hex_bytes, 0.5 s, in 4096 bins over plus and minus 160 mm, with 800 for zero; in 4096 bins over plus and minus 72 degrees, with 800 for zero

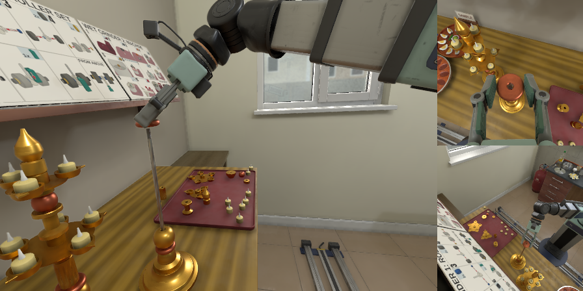R -136 32 373, -73 67 -13, -17 0 99, 44. Camera 403, -1 25 97, 100 6 0

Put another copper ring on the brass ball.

7BF80183F800800800A57
